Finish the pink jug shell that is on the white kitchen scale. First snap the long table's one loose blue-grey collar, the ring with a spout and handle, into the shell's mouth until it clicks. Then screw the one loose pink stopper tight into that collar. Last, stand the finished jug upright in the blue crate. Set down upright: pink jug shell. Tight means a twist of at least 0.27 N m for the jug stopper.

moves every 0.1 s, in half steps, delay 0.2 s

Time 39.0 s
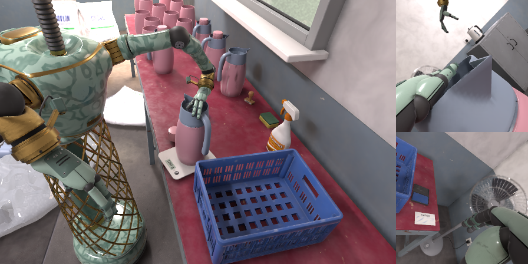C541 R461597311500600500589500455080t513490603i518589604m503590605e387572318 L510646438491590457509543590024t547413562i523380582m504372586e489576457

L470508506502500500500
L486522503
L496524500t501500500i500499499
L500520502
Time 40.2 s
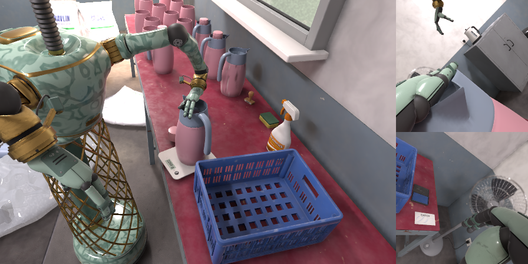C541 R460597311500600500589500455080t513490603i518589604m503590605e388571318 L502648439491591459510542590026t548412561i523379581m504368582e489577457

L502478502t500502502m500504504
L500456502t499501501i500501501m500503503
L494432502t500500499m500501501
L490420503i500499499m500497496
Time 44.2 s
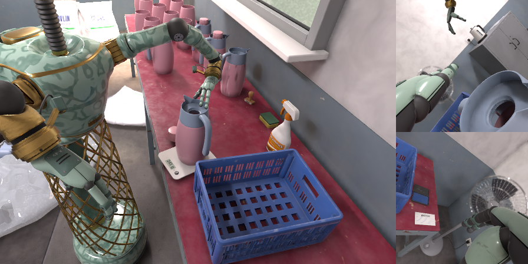C541 R460596311500600500589500455080t513490603i518589604m503590605e387572318 L515630438492591459510542590025t546413563i523380582m504372585e485568456

L500482500
hold
Li500500501
L496500502
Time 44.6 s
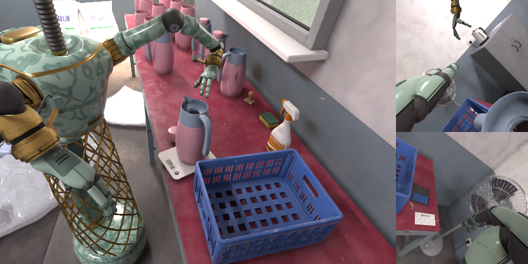C541 R461597311500600500589500455080t513490603i518589604m503590605e387572318 L515623438492591459510542590025t547413563i523380581m504371586e484565456

hold
hold
Lt503501500i499501501
Lt516516509i498508508m500505505
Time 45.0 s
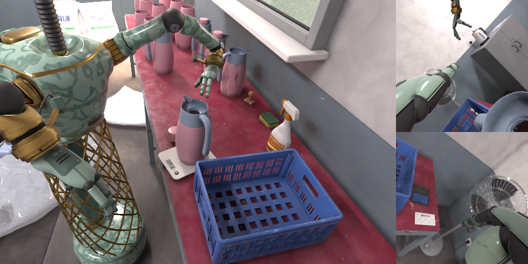C541 R460597311500600500589500455080t513490603i518589604m503590605e387572318 L515623438492591459510542590025t547413563i523380582m504371586e484565456

Lt518540525i497514514m500516513
Lt499563537i496526519m500530517
Lt463576533i497520513m500531513
Lt451562518i498516509m500520507
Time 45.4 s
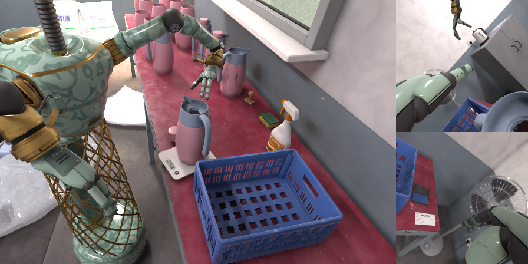C541 R461597311500600500589500455080t513490603i518589604m503590605e387572318 L515623438492591459510542590044t564448586i520395596m504388599e484565456

Lt465537504m500510502
Lt485517497
Lt491507498
L488498509502502498500t494500500i500503501m500504500
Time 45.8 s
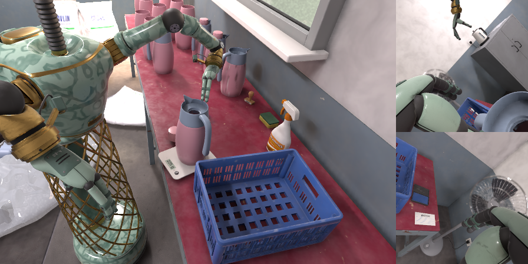C541 R460597311500600500589500455080t513490603i518589604m503590605e387572318 L515623438492591459510542590081t519508604i518411604m504409605e484565456

L473498526504504498500
L455498545508506498500
L438496562512506497500
L426498572514508495500
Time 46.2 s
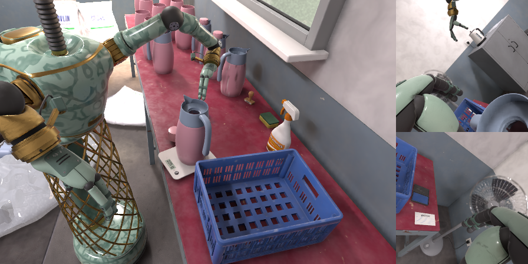C541 R461597311500600500589500455080t513490603i518589604m503590605e387572318 L510623443492592462512539591081t513508604i518413605m504413605e482562457

L422504577516510495500
L424520575518512495500
L430540568518512495500
L441562556518512495500e507514520
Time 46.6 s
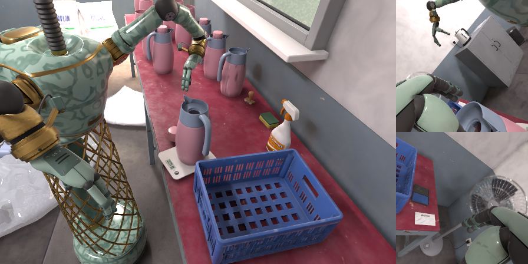C541 R460596311500600500589500455080t513490603i518589604m503590605e387572318 L494625459494596473520528594081t513508604i518414605m504413605e478557460

L456584543520514497500e517528519
L471598526518512497500e527542514
L485604511516510495500
L492606502514508495500
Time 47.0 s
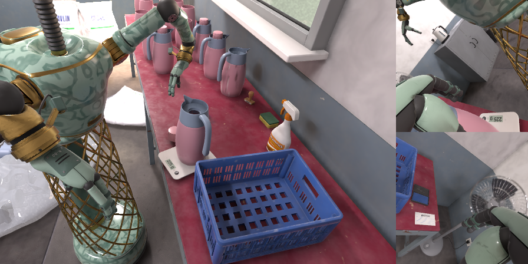C541 R461597311500600500589500455080t513490603i518589604m503590605e387572318 L485645469496599487530514595081t513508604i518414605m504413605e481563465

L498606498512506495500
L500604496512506495500
L500600496512506495500
L500586496510506497500
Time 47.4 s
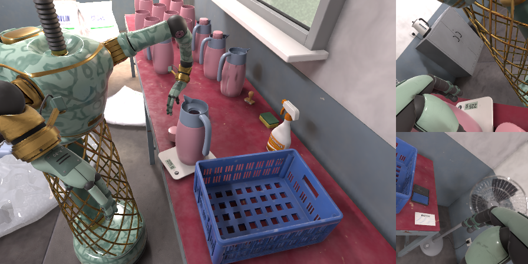C541 R461597311500600500589500455080t513490603i518589604m503590605e387572318 L485668469499600496535504594081t513508604i518414605m504413605e487577467

L498562496506504498500
L498536498504502498500
L498514500
hold
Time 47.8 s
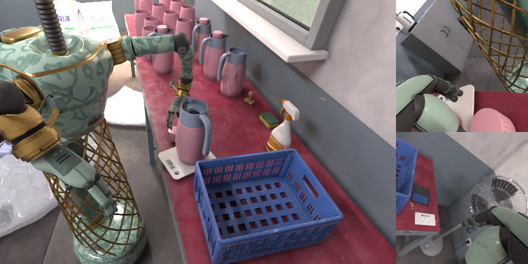C541 R461597311500600500589500455080t513490603i518589604m503590605e387572318 L485680468500600500537500593081t513508604i518414605m504413605e490588467

hold
hold
hold
L500516500t500497501i500503501m500501500
L500532498500500498500t500488502i500508502m500504500
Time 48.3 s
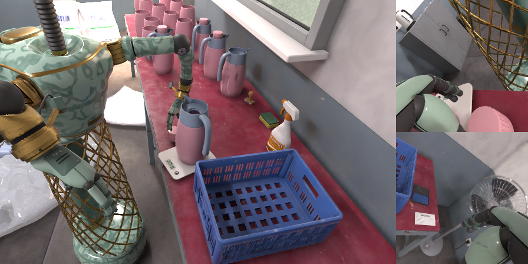C541 R460597311500600500589500455080t513490603i518589604m503590605e387572318 L485680468500600500537500593081t513508604i518414605m504413605e490589467

L500540498t500496501i500503501m500501500
L500544500t500489502i500508501m500504500
L500540500t500505499i500497499m499500500
L498530500
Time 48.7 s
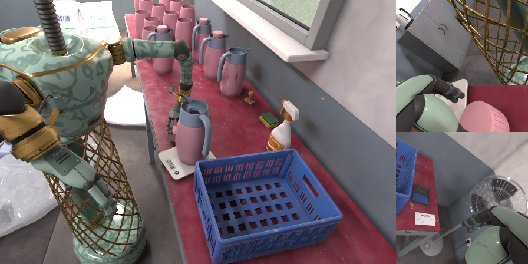C541 R461597311500600500589500455080t513490603i518589604m503590605e387572318 L485689468500600500537500593069t513500606i518420607m504416605e489597468

L498516500m500499500
hold
hold
hold
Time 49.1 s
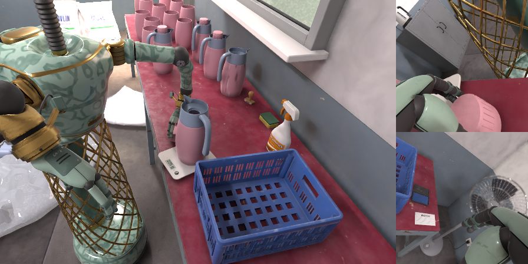C541 R460597311500600500589500455080t513490603i518589604m503590605e387572318 L485693468501600500537500593077t513505605i518416606m503416605e489601468

hold
Rt500508501i500492501m500492500 Lt500496500i500504500m500505500
Rt500512501i500488501m500488500
Rt500512501i500487500m500488500 Li500504500m500505500
Rt500512500i500489500m500488500 Lt500497500i500503500m500505500
Rt500505500i500501500m500496500 Li500503500m500505500
Rt500506500i500497500m500498500 Lt500497500i500503500m500505500
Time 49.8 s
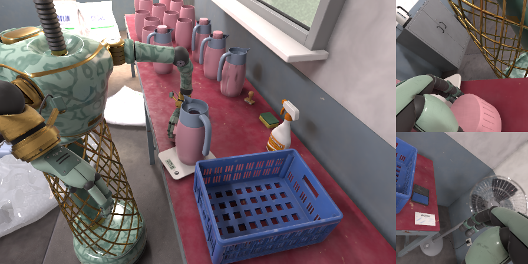C541 R461597311500600500589500455061t513502605i518575605m503577605e387572318 L485693468501600500537500593067t513501605i518421606m504421605e489601468

Rt500503500i500497500m500497500 Li500503500m500505500
Rt500504500m500495500 Lt500498500i500503500m500505500
Ri500496500m500495500 Lt500498500i500503500m500505500
Rt500505500i500496500m500498500 Lt500502500i500503500m500500499
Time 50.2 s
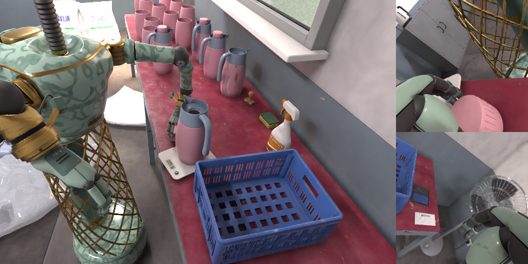C541 R461597311500600500589500455050t513508605i518571605m503572605e387572318 L485693468501600500537500593059t513498605i518425606m504427605e489601468

Rt500501500i500498500m500498500 Li500503500m500499500
Rt500505500i500497500m500497500 Li500503500
Rt500499500i500500499m500499500 Lt500502499i500503499
Ri500501500 Li500504500
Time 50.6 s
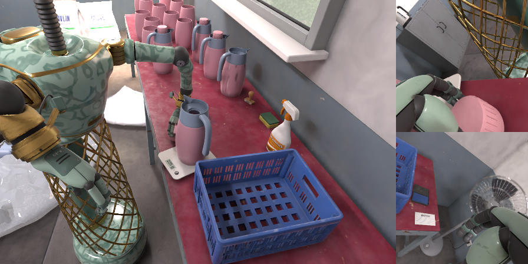C541 R461597311500600500589500455042t513512605i518567605m504567605e387572318 L485693468501600500537500593059t513500605i518428606m504428605e489601468

Ri500501500 Li500505500
Li500505500
Lt500489501m500503500
Lt501471499i500514498m500509499
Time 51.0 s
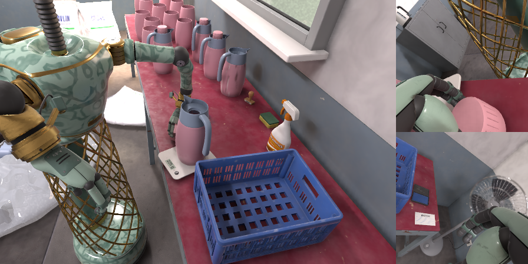C541 R461597311500600500589500455043t513511605i518568605m504567605e387572318 L485693468501600500537500593060t513502604i518432605m504428605e489601468

Lt503455492i499524494m500514497
Lt504454489i499530491m500513496
R503504510502500498500 L496488500500498500500t504454488i499532490m500515496e500488506
R511512523508498496500 L496466502500496500500
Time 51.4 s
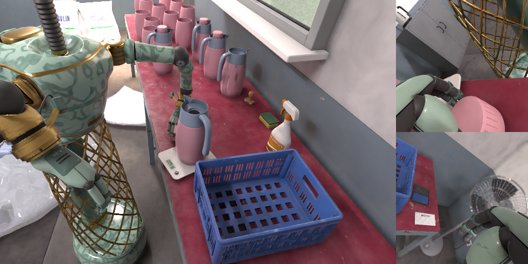C541 R461597311500600500589500455044t513511605i518568605m504567605e387572318 L485693468501600500537500593053t512497605i518431605m503432605e489601468

R522522541516496493500 L496438504500492500500m501514497
R533530558523494489500 L494414504500488500500
R538536570527494486500 L494400504500484500500
R540540574527492486500 L494394504500484500500
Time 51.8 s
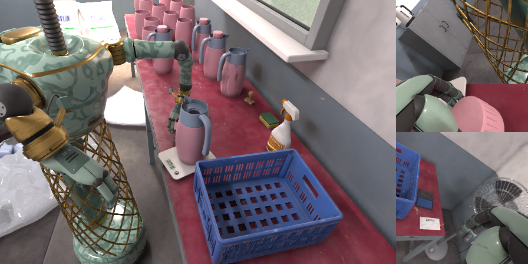C541 R465600318504600508590500456044t513511605i518568605m504567605e389573318 L485683469501600500533499594052t512497605i517432605m503432605e489588470

R543540576529492486500 L494392504498484500500
R545540576531492486500 L494392504498484500500
R545542576529492486500 L492392506500484502500
R545542576529494486500 L492392506500484502500e460426468
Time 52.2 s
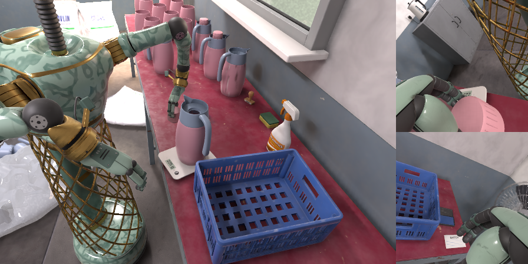C541 R476609337513594532593500462044t513511605i518568605m504567605e395574317 L484657470501600500520500598052t512497605i517432605m503432605e484568466

R545540576529494484500 L494392504500484500500
R545540576529492484500 L494392504500484500500
R545542576529492484500 L500394496500480502500
R545542576529494484500 L509398483500478502500
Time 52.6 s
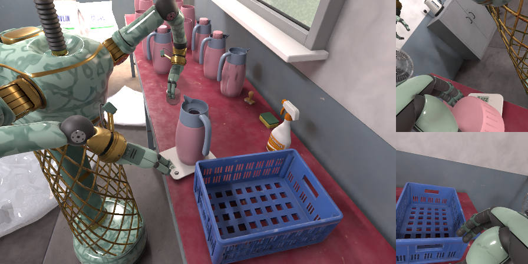C541 R486617352519585549594499466044t513511605i518568605m504567605e405577318 L484637471501600500509500600052t512497605i517432605m503432605e474553458

R545542578529494486500 L524416463500474500500
R545542578531492486500e563570514 L541442440500470500500
R545542578531492484500 L550470425498470500500
R547544575529494484500 L553494419498472500500
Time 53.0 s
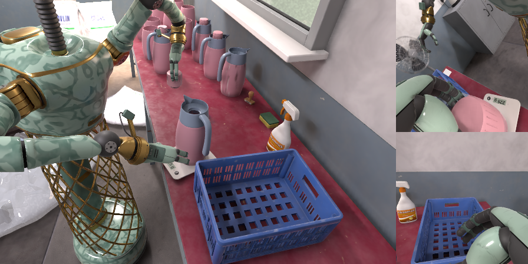C541 R497627372523568570596496472044t513511605i518568605m504567605e418586320 L489616463501600501487499599052t512497605i517432605m503432605e466547446

R547544575529494486500 L553510419500474500500
R545542578529494486500 L554516423500476500500
R543540578527494484500 L544514433498480498500
R540540574525496486500 L531512448498486498500e496514474
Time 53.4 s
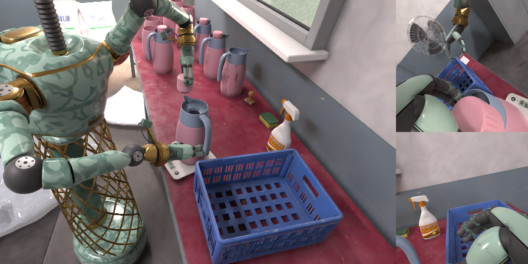C541 R507635386525551583597493476044t513511605i518568605m504567605e429606329 L500616448500600502470498595052t512497605i517432605m503432605e465550432

R534534562523496489500 L518508467498490498500e497506488
R525524545517498491500 L507502486e502504496
R514514527510500493500
hold
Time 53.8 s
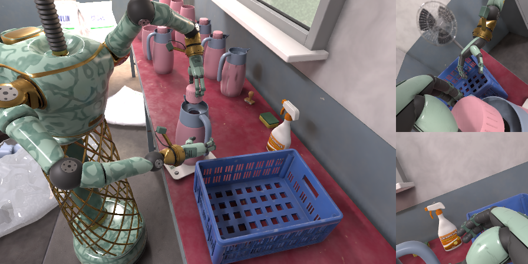C541 R516642401524532591597489478044t513511605i518568605m504567605e436617343 L507618439500600501461500592052t512497605i517432605m503432605e464552429

hold
R494498496500500500500
L496500498
R496500500
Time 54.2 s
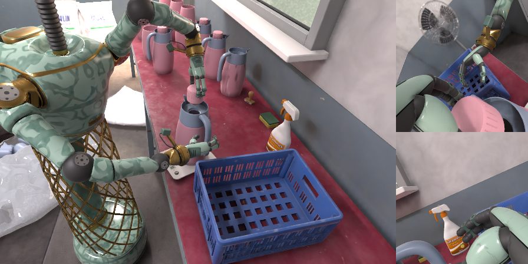C541 R517643404525529592597488478044t513511605i518568605m504567605e437618345 L507618439501600500461500592052t512497605i517432605m503432605e464552428

hold
hold
R497504518 L498514498
R500508536 L498530494
